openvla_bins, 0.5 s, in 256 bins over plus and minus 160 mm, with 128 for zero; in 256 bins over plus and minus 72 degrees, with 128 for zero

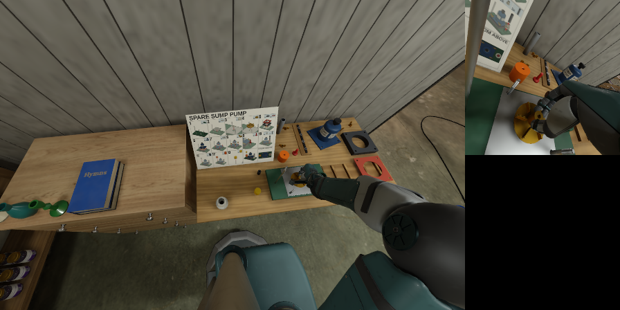R 334 109 753, 0 46 89, 41 -81 42, 13, tips 15 31 124, 24 59 126, 7 58 125. Base. Head 83 62. Camera 1635, 0 -47 -88

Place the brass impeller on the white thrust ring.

128 129 129 128 128 128 0 126 114 133 130 136 131 129 133 131 128 128 128 128 128
